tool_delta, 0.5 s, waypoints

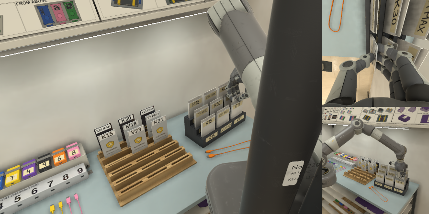R 342 560 932, -9 99 14, -58 -17 80, 0, tips 0 -14 176, 30 9 178, 0 8 179, -30 8 178. Camera 735, -6 53 85, 99 11 0

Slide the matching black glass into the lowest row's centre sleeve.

R500500500500500500513t500494500i500507500m500509500r500508500
